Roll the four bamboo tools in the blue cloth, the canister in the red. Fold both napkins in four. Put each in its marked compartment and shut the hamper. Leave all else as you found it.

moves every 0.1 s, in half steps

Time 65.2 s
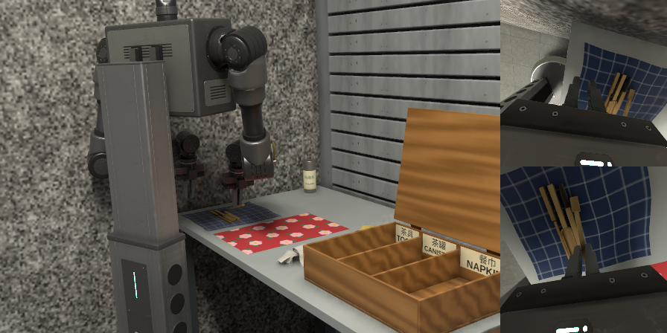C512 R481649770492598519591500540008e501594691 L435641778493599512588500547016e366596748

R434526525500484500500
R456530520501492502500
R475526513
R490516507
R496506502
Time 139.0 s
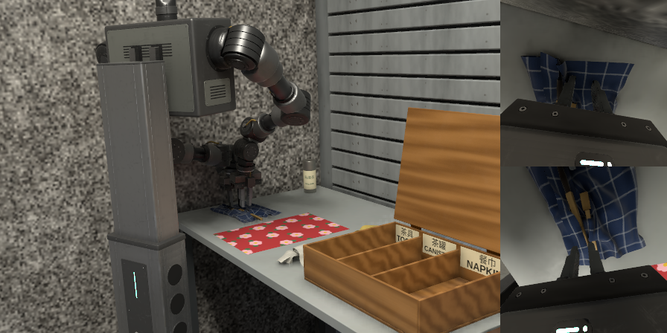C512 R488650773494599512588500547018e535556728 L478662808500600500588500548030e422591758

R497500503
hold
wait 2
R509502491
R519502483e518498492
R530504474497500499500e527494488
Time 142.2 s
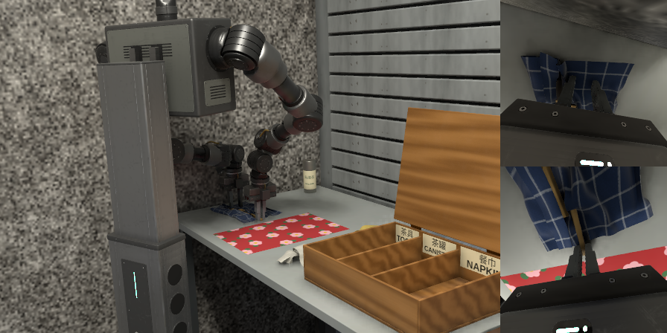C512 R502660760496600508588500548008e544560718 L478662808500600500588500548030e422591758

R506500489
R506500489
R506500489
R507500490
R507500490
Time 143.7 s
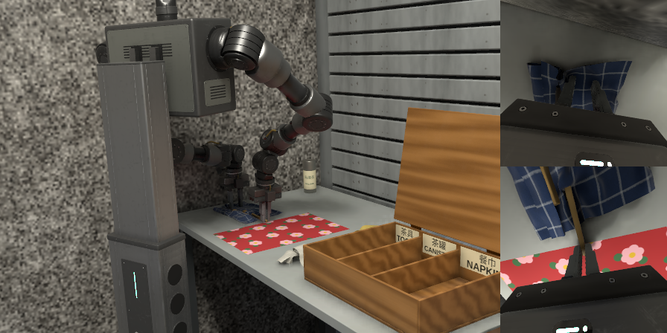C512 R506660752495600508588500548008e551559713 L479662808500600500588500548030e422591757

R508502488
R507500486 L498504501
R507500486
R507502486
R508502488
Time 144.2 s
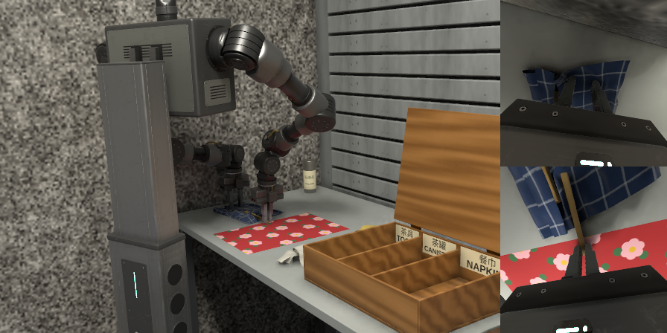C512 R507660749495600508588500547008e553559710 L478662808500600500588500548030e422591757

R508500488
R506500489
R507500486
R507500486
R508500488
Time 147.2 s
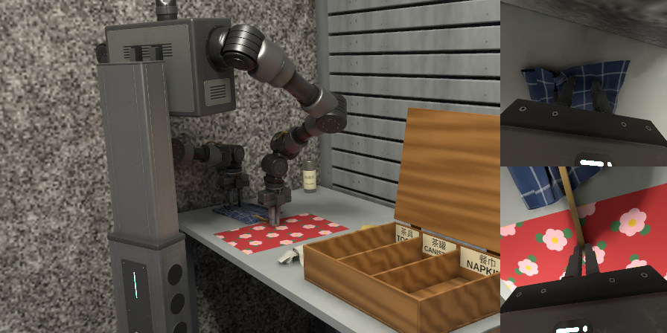C512 R513660738496600508588500547010e560559701 L478662808500600500588500548030e422591757

R500502500
hold
hold
hold
R499486503
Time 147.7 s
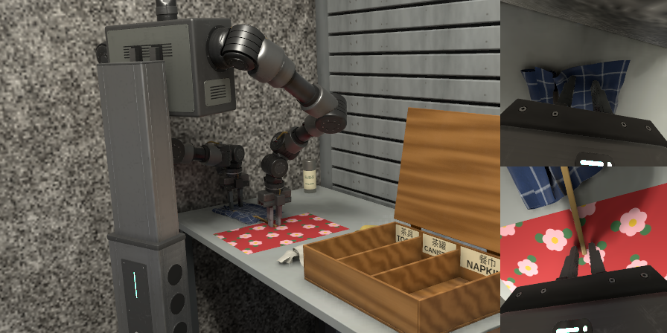C512 R513660738496600508588500547020e560559701 L478662808500600500588500548030e422591757

R496472506e505482515
R491462515
R484460523
R477466532
R467474539
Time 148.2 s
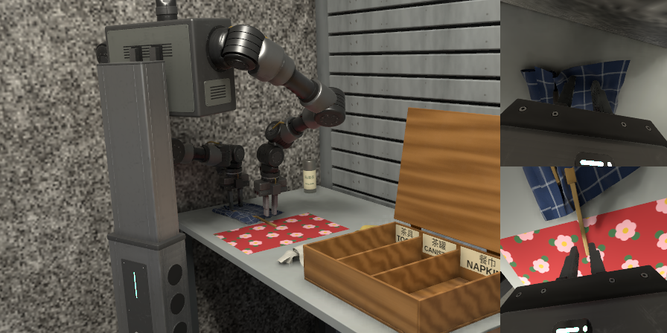C512 R509651744496600508588500548020e560555707 L478662808500600500588500548030e422592757

R465482544
R463482545
R465482544
R465482544
R468484541
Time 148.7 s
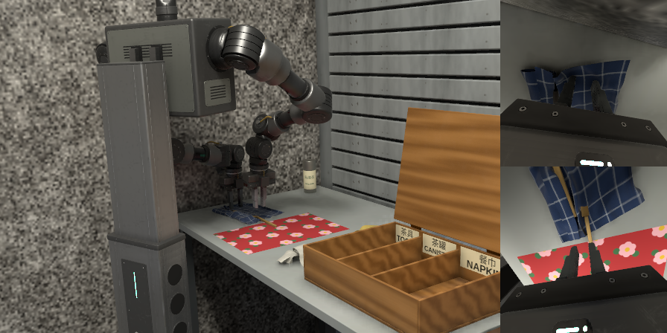C512 R500646755496600508588500547020e551554717 L478662808500600500588500548030e422592757

R472486535e471486537
R480490524e477488528
R487492519
R491496510
hold
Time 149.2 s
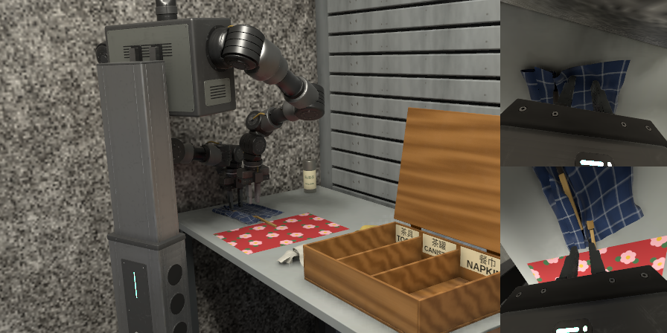C512 R496644760496600508588500548020e546552723 L478662808500600500588500548030e422591757

hold
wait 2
R498506496497498499503 L500492500
R496512495497498497500 L497480499
R492518492495498498500 L494466496500498500500
R489522490495498498500 L485462491
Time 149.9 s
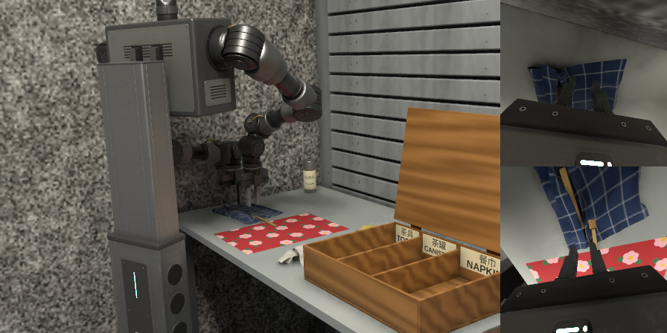C512 R495646759497600506587500548023e544553724 L478658808500600500588500548030e420592757

R488524488494498496500 L472472486500496500500
R489524490496498495500 L460488479500492500500
R490524491494496496500 L454496475500492500500
R492526492 L454500475500492500500
R496526495497498497500 L454500475500492500500
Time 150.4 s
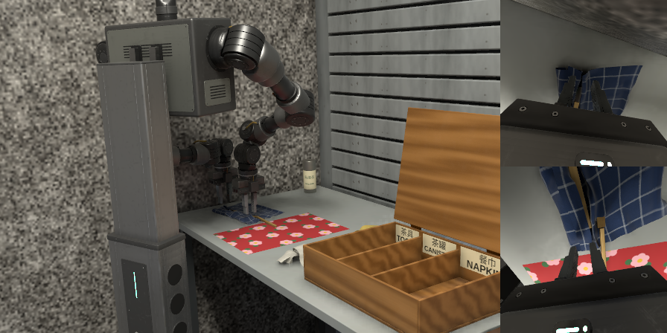C512 R492654757500600500586500551023e538556726 L467654802501600500584499554030e410596752

R498526495 L457504478498492501500
R498524496 L470516483498494501500
R500522500 L484526489
R501516502 L494528496
R500512500 L500522500
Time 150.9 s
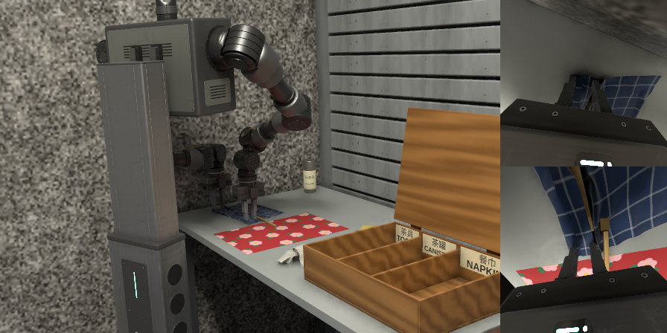C512 R492659756500600500586500551023e535559725 L461659799500600499582500557030e405598747

L500512500
hold
R500500500
hold
hold
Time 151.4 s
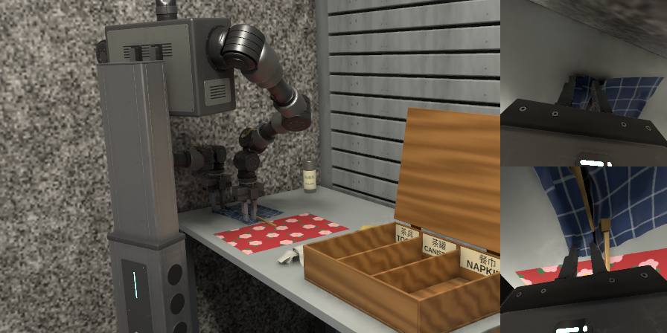C512 R492660756500600500586500551023e535560725 L461660799500600500582500557030e405598747

hold
hold
R499500498
hold
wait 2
L500500500500500500490
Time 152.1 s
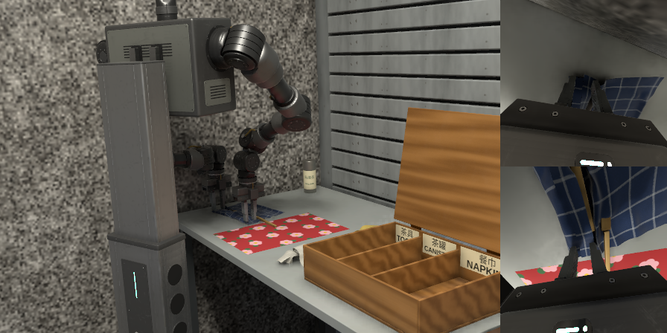C512 R492660756500600500586500551023e535560725 L461660799500600500582500557030e405598747

hold
hold
hold
L502500499500500500497
hold
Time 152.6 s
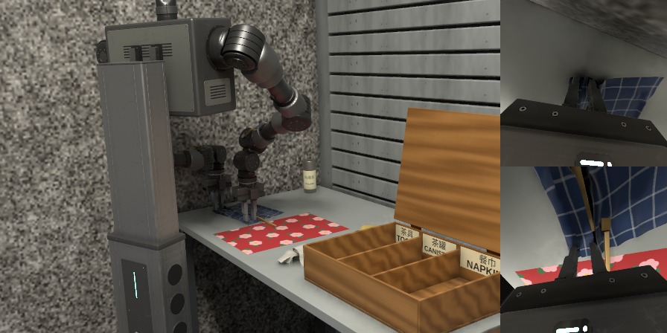C512 R492660756500600500586500551023e535560725 L461660799500600500582500557017e405598747

hold
hold
R500502500
R500506500 L498502501501500502500
L498502501501500502503
hold
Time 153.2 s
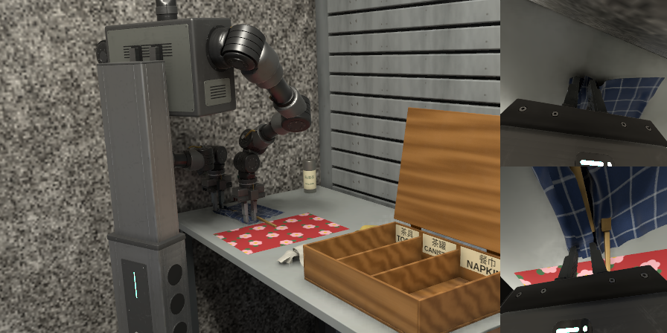C512 R492661756500600500586500551023e534560724 L461660799500600500583500556018e405598748

R500500500
L500500500500500500497
hold
hold
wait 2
R500500500500500500492 L502500499502500499493
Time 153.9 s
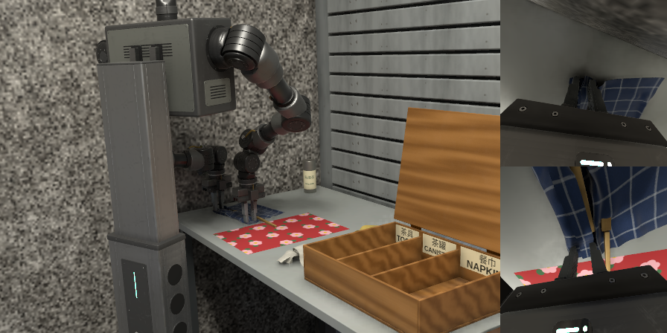C512 R492661756500600500586500551023e534560724 L461660799500600500583500556017e405598748

hold
L500500500500500500496
R500500500500500500494
L500500500500500500497
R500500500500500500497
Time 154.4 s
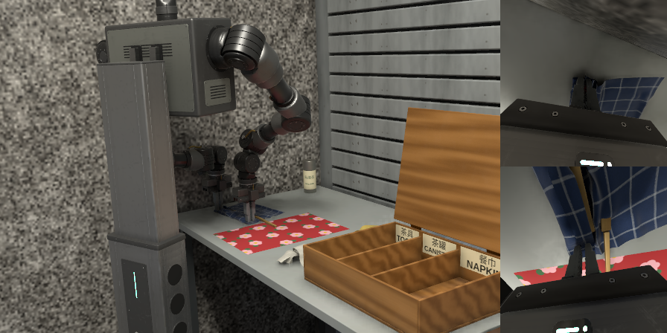C512 R492661756500600500586500551007e534560724 L462660799500600500583500556002e405598747

hold
R500498500500500500497
hold
R500500500
hold
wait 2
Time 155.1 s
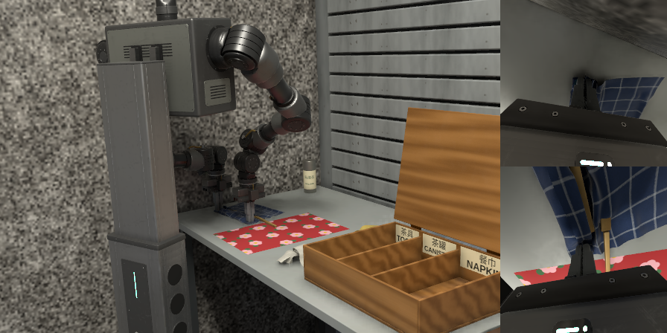C512 R492661756500600500586500551001e535560724 L462660799500600500583500556002e405598747

R497490497 L497490497
R494482496 L494482496
R491478495 L491478495
R491480495 L489478494
R491478495 L489478494
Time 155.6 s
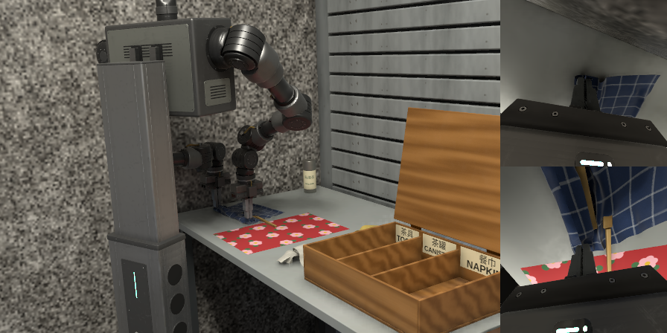C512 R491657755500600500586500551001e535559725 L460656798500600501583500557002e402598748

R491480495 L491480495
R496488495 L497488497
hold
hold
R501500502
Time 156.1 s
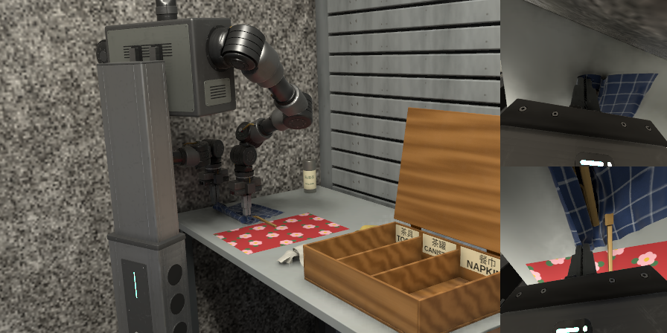C512 R490654754500600500586500551001e536558725 L459653797500600500583500556002e400598748

hold
hold
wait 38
R494500496 L495500498
R487500495 L489502496
R479502492 L482504495
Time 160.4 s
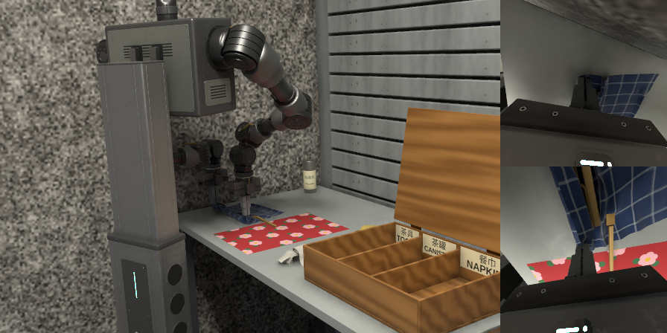C512 R489654754500600500586500551001e535559725 L458653797500600500583500556002e399598747

R475502489e487504506 L479506492
R472504486e485504507 L479508492500502500500
R473506488500502500500 L481508491500504500500
R475510489 L483508492500506500500
R475512489500504500500 L484510494500508500500
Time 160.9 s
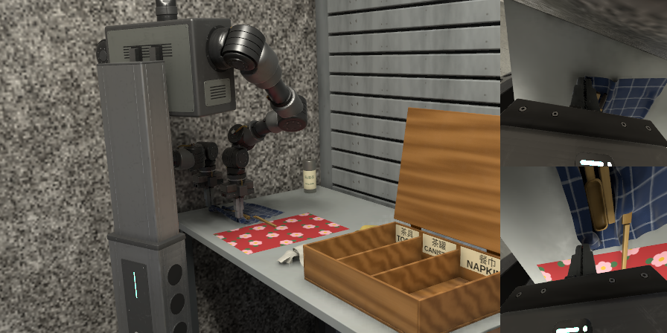C512 R483655752500600500587500550001e531561726 L453655795500600500584500555002e395599744

R475512489 L487510495500510500500
R475512489500504500500 L486510493500508500500
R475512489 L483512492500506500500
R476510491 L482512493500506500500
R479508492 L482510495
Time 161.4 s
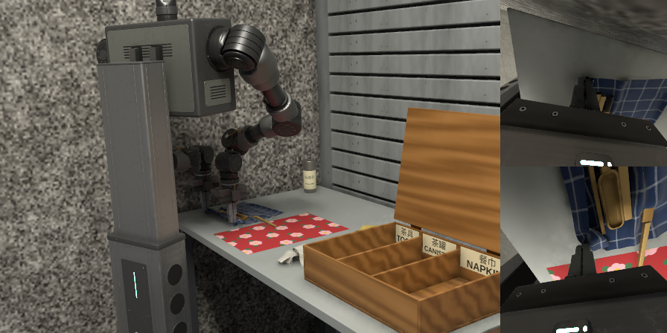C512 R476658749500600500588500548001e526564726 L449658793500600500588500548002e393600741

R481508491 L484508494
R486506493 L487506495
R489504496 L492504497
R495502498 L496502500
hold
